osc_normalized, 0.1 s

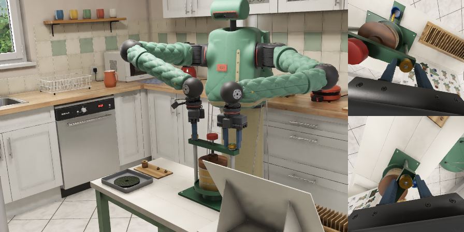R 844 32 262, 0 0 -100, -95 -32 0, 45. L 932 223 264, 0 1 -100, 25 97 1, 45. Base. Camera 2415 627 762, -89 -39 -24, -39 92 -5

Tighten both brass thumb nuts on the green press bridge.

[0.001, 0.000, 0.005, 0.000, 0.000, 0.013, 0.10, 0.000, 0.002, 0.005, -0.002, 0.000, 0.021, 0.10, 0.000, 0.000, 0.000]
